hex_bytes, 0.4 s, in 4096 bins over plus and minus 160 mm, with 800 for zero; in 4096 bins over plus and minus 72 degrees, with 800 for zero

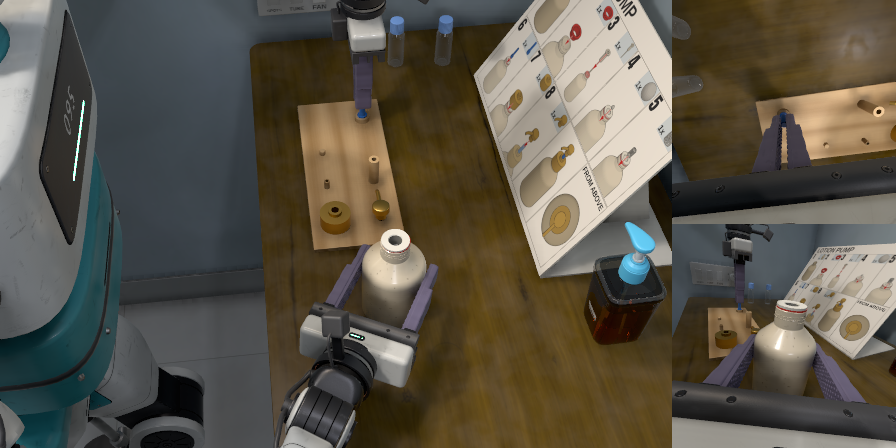R 61 855 648, 36 17 92, 93 1 -37, 79. L 25 872 990, 0 100 0, 11 0 -99, 8. Base. Camera 926, -1 76 64, 100 2 0

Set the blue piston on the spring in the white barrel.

8008008008008008006E07FA8956E5800800800F12800800800
